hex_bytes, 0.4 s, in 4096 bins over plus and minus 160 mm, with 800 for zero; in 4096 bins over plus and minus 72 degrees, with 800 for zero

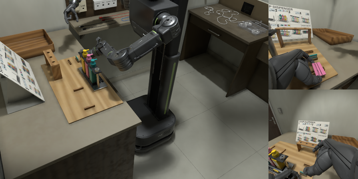R -378 638 1372, 34 75 -57, -86 0 -52, 35, tips 13 7 105, 13 72 106, 5 36 62, -9 34 55, -18 33 50. L -304 863 1306, -33 73 60, 88 0 47, 26, tips 13 -12 104, 13 -65 105, 5 -37 55, -8 -34 50, -18 -33 45. Base. Camera 1698, 3 66 75, 100 -4 0

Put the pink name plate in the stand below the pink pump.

8008008008008008008FB80080080080080080080080080080080080080080080081C87870A72567C935DC48008008008008008008007F37ED800800800800800800800800800
